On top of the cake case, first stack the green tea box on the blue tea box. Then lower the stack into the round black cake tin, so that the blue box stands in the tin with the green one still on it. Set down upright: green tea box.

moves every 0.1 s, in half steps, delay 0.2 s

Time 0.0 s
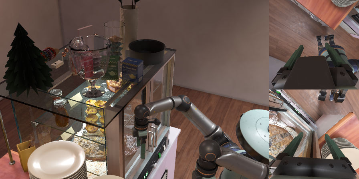C530 R513766548501600500522500402080e566722591 L564727440499600501478499598080e626702435

hold
R500496500 L500496500
R500486500e500486500 L500486500e500486500
R500474500e500472500 L500474500e501472499
R500462500e500462500 L500464500e500462500
R500452500e500458497 L500454500e497460503
R500450500e500456497 L500450500e496456510
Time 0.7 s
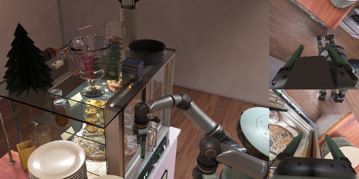C530 R513760548501600500522500402080e566717591 L564721440499600501478499598080e626697435

R500456500e500458500 L500454500e499456507
R500456500e500458500 L500456500e500456503
R500458500e500458500 L500458500e500456500
R500458500e500458500 L500458500e500458500
R500460500e500458500 L500460500e500458500
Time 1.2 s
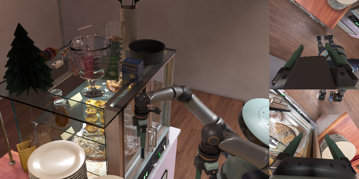C530 R513747548501600500522500402080e566705591 L564708440499600501478499598080e625685436

R500458500e500458500 L500458500e500458500
R500460500e500458500 L500460500e500458497
R500462500e500460500 L500460500e500460497
R500460500e500460500 L500460500e500460500
R500460500e500460500 L500460500e500460500
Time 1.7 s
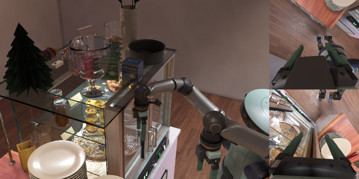C530 R513737548501600500522500402080e566696591 L564698440499600501478499598080e625676436

R500464500e500460503 L500464500e501462493
R500474500e500464506 L500474500e505462488
R500486500e499478504 L500486500e505476494
L500496500
hold
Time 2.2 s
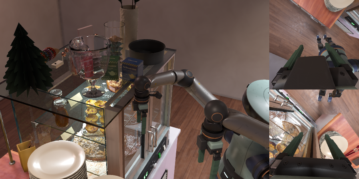C530 R513728548501600500522500402080e566685591 L564689440499600501478499598080e626665435

hold
hold
R504498498
R518494492500506500500
R533490484500514500500
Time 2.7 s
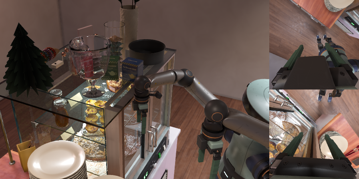C530 R513728548501600500522500402080e566684592 L564689440499600501478499598080e626664434

R544488478500524500500
R547488478500538500500
R529494486500562500500e521478498
R510498495500586500500e519480491
R500500500499600499500e510490492
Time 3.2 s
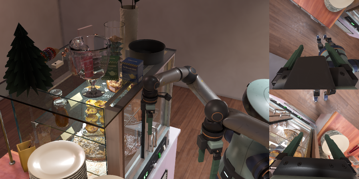C530 R523725543500600500498500400080e570681593 L564689440499600501478499598080e626664434

R500498500499602499500
R500498500500592500500e500500500
R500500500500578500500
R503498503496558502500e501504514
R506492505493542505500e504508528
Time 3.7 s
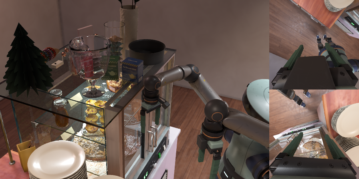C530 R523725543501600500422500438080e573678592 L564689440499600501478499598080e626665434

R508486510490536508500e513506536
R510482512488534510500e518506543
R513478512485532513500e521510551
R511476515484532515500e521516554
R511474518482530516500e522518553
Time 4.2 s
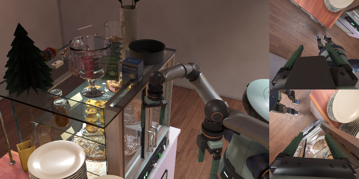C530 R525722545493599492404491472080e575679599 L564689440499600501478499598080e626664434

R509474517482528516500e521522551
R511472518484530518500e519524547
R508474518484530518500e516526542
R505474518482528516500e516526539
R505474518482528516500e514526535
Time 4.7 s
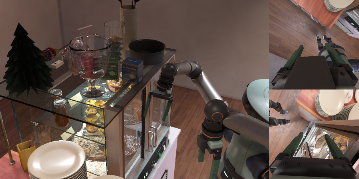C530 R528715550473595482404473503080e581685613 L564689440499600501478499598080e626664434

R505474521484530518500e513524531
R504472520484530518500e510524528
R502472521482528516500e508522524
R500476521484528515500e505522521
R498474523484530518500e505522518
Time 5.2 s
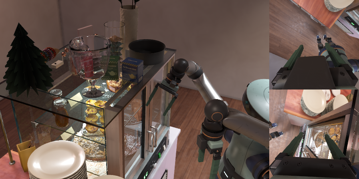C530 R529707555450584477416460537080e585693624 L564689440499600501478499598080e626664434

R500474521484530518500
R500472524484530518500
R498472523485530516500e505512510
R497474524484530518500e502512507
R494474524484528518500
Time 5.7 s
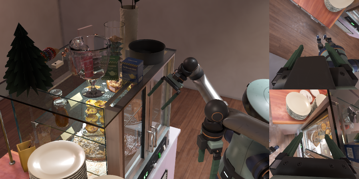C530 R529700561433572481435456562080e587697628 L564689440499600501478499598080e626664434

R496472526484528518500
R496474526484530518500
R494474524484530518500e496504502
R494474524485528516500
R491474527487528518500
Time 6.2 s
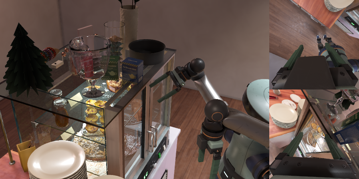C530 R528693568418557492463459583080e589699630 L564689440499600501478499598080e626665435

R491474527485530519500
R493474526482530519500
R493474526484530518500
R491474527485530519500
R490474529485528519500
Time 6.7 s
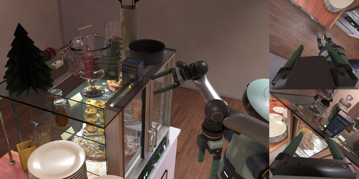C530 R525686575410543509495469595080e588698629 L564689440499600501478499598080e626664434

R490474529485528519500
R490476529484530518500
R490476526484528518500
R490476526487526518500
R491480524488524516500
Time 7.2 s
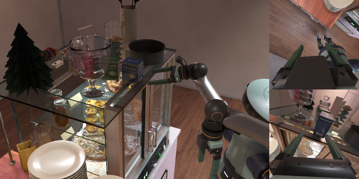C530 R523679583409530529525485595080e587696627 L564689440499600501478499598080e626664434

R492484520489522515500
R492488515492516512500
R495490509493512507500
R499494507
R500498503499502501500e506496500
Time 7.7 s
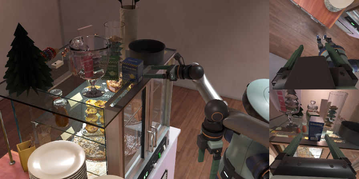C530 R521675588413521544545499590080e585693625 L564689440499600501478499598080e626664434

hold
R500500500
hold
hold
R492504506
R484508512
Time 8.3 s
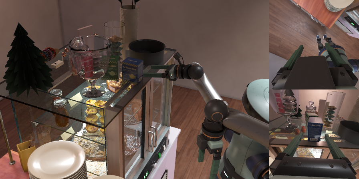C530 R520674589413521545546500589080e586693624 L564689440499600501478499598080e626664434

R470512518
R460514523500498500500
R456516525
R454514523
R454512523
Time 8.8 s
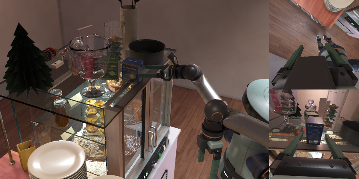C530 R512677594413521545546500589080e585697627 L564689440499600501478499598080e626664434

R456512522501500501497
R459512522
R465510517500500500497
R479506511
R489504506500500500497
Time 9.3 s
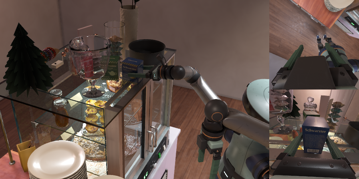C530 R501680600413521545546500589074e583701628 L564689440499600501478499598080e626664434

hold
R500500500500500500497
hold
R500498497500500500497
hold
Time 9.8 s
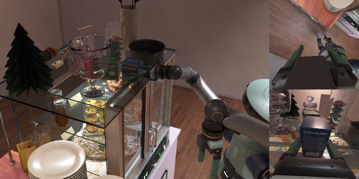C530 R499681601413521545546500589068e583702628 L564689440499600501478499598080e626664434

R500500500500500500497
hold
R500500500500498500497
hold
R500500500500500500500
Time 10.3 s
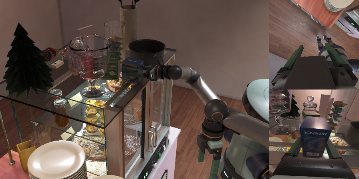C530 R499681601413521545546500589061e583702628 L564689440499600501478499598080e626664434

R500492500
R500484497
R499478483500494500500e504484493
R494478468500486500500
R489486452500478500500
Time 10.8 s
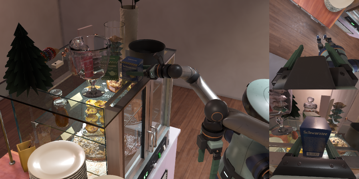C530 R499679600413521544545500589061e582701627 L564689440499600501478499598080e626664434

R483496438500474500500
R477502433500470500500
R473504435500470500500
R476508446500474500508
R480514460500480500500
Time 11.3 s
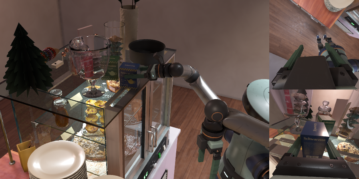C530 R495677585405521523524500597065e581699625 L564689440499600501478499598080e626665435

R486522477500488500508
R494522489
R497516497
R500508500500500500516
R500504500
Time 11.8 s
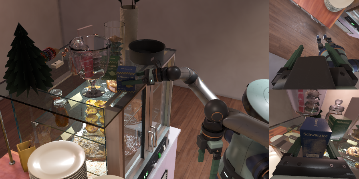C530 R491681578403521512512500599064e579701626 L564689440499600501478499598080e626665435

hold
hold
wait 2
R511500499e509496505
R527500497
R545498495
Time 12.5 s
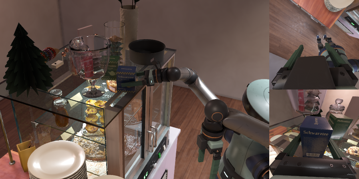C530 R491681578403521512512500599080e580702626 L564689440499600501478499598080e626665434

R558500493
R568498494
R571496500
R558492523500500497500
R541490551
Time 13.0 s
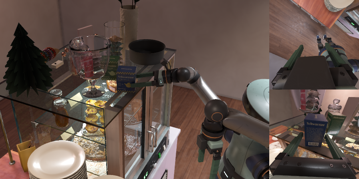C530 R506681576403521511512500599080e584702629 L564689440499600501478499598080e626664434

R519490574
R503490586499500499500
R491490590
R481488583
R462486563
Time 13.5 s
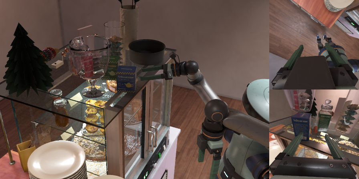C530 R513679593403522511511500599080e592712637 L564689440499600501478499598080e626664434

R442486537
R433488514
R435492500501500501500
R449496497
R466496499
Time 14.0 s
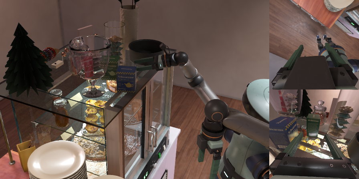C530 R500675605403523511511500599080e589712636 L564689440499600501478499598080e626664434

R482498499
R492500500
R497500500
hold
hold
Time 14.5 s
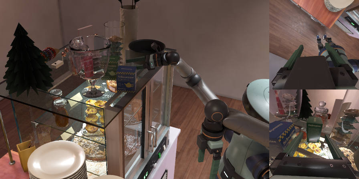C530 R493675605403522511511500599080e587711634 L564689440499600501478499598080e626664434

R492504500
R482508499
R469512501
R461512505
R455514505
R454514506
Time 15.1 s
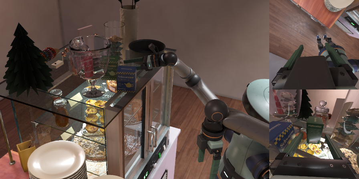C530 R489676605403522511511500599080e586711634 L564689440499600501478499598080e626664434

R452514505e488490489
R452514505500502500497
R459510506
R466510504500500500497
R480504504
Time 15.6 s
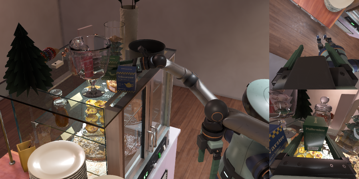C530 R476680606403522512512500599077e582709631 L564689440499600501478499598080e626665434

R492502500500500500497
R497500500
R499500499500500500497
R500500500
R500500500500500500497
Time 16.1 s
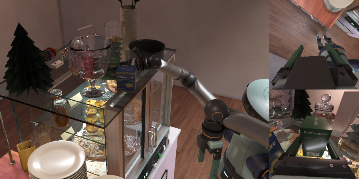C530 R471681607403522512512500599071e580708629 L564689440499600501478499598080e626665434

hold
R500500500500500500497
hold
R500500500500500500497
hold
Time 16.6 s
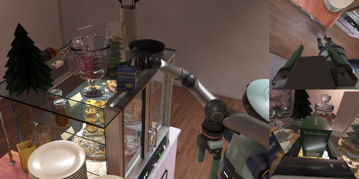C530 R471681607403522512512500599063e580708629 L564689440499600501478499598080e626665434

R501498501
R504490501
R508476500
R514454497
R520436493
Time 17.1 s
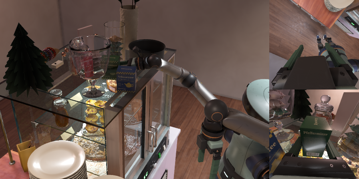C530 R471680607403523512512500599062e580708629 L564689440499600501478499598080e626665434

R526418486
R532410480500502500500
R538410470499508501500e500440462
R545420460500512500500
R551442444501512501500
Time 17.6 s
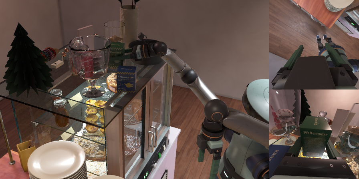C530 R479658603404522514514500599062e578695621 L564689440499600501478499598080e626664434

R552464428501508501500
R542486422500498500500
R530498422500490500500
R518502438500488500500
R508504456500490500500
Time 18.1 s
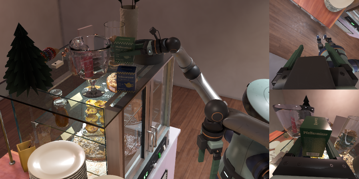C530 R490649586404522517517500598062e579687614 L564689440499600501478499598080e626664434

R503504473
R501502487
hold
hold
hold
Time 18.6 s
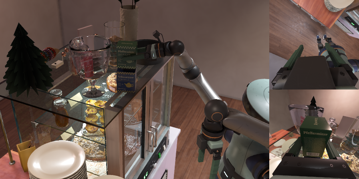C530 R492649577403522512512500599062e578686612 L564689440499600501478499598080e626664434

hold
hold
R500500500
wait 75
R500504500
R499510501
R499516501e506506511
R499518501
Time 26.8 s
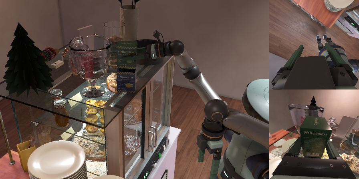C530 R492650577403522512512500599061e578686613 L564689440499600501478499598080e626664434

R500514500
R500510500
R500508500
R500504500499500501519
R500502500
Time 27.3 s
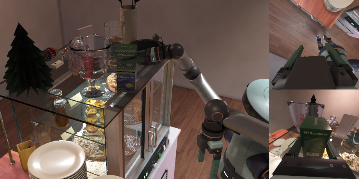C530 R492654578403522512512500599062e579688615 L564689440499600501478499598080e626664434

hold
hold
hold
hold
R500510500501500499500
R500522500
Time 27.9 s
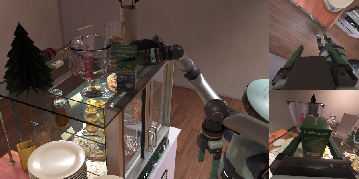C530 R492654578403521511512501599080e579689616 L564689440499600501478499598080e626664434

R500536500500500497500
R501550501500502494500
R503558500498502493500
R503558500498500493497
R503552500500500494500
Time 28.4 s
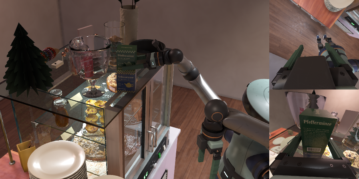C530 R492662578404523512512500599080e578692618 L564689440499600501478499598080e626664434

R503540500498500496497
R501526499
R500512500500500497497
R500504500501500499500
R500500500500500500497
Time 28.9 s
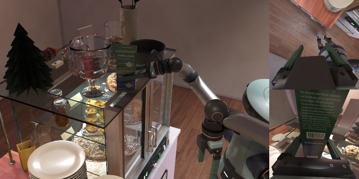C530 R493674578405528512513501599074e578697622 L564689440499600501478499598080e626664434

hold
R500500500500500500497
hold
R500500500500500500497
hold
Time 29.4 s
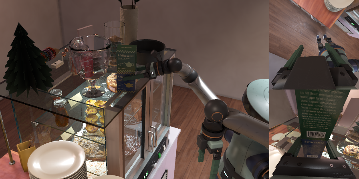C530 R493674578405528512513500599065e578697622 L564689440499600501478499598080e626664434

R500500500500500500497
hold
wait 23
R500498500
R502492504
R505484510
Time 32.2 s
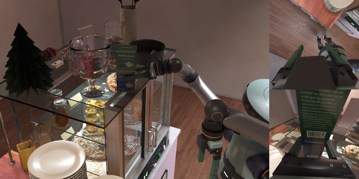C530 R493674578405528512513500599061e578697622 L564689440499600501478499598080e626664434

R507472520500502500500e511488499
R510462531500504500500
R516454545500504500500
R520450559500504500500
R522450571501506501500
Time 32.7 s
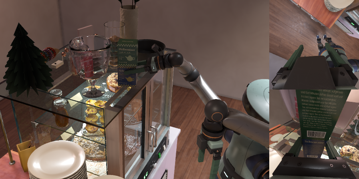C530 R495668583405528514514500599061e580695622 L564689440499600501478499598080e626665434

R525454580501508501500
R525462582500508500500
R528466585499506501500
R528472588500506500500
R528478588500508500500
